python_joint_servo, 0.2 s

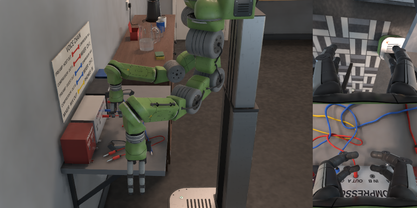R joints -17 -11 55 62 129 135 57, 476 -101 89, 0 2 -100, 0 100 2, 24, tips 18 -20 131, 18 20 131, -18 20 131, -18 -20 131. L joints 54 -15 84 44 119 151 154, 330 503 210, 0 0 -100, 0 -100 0, 126, tips 18 74 147, 18 -74 147, -18 -74 147, -18 74 147. Torso joints 743. Base. Camera 237 1368 962, 2 -87 -48, -100 -1 -3
right.servo_j([-0.304, -0.194, 0.965, 1.083, 2.248, 2.360, 0.987])
right.gripper.move(0.024)
right.move_thumb(0.018, -0.020, 0.131)
right.move_index(0.018, 0.020, 0.131)
right.move_middle(-0.018, 0.020, 0.131)
right.move_ring(-0.018, -0.020, 0.131)
left.servo_j([0.937, -0.267, 1.468, 0.764, 2.072, 2.629, 2.695])
left.gripper.move(0.126)
left.move_thumb(0.018, 0.074, 0.147)
left.move_index(0.018, -0.074, 0.147)
left.move_middle(-0.018, -0.074, 0.147)
left.move_ring(-0.018, 0.074, 0.147)
torso.move(0.743)
base.move(0.000, 0.000, 0.000)

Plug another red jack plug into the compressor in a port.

right.servo_j([-0.408, -0.116, 0.910, 1.036, 2.305, 2.327, 0.949])
right.move_middle(-0.018, 0.021, 0.130)
right.move_ring(-0.018, -0.021, 0.131)
left.servo_j([0.934, -0.261, 1.462, 0.763, 2.073, 2.628, 2.699])
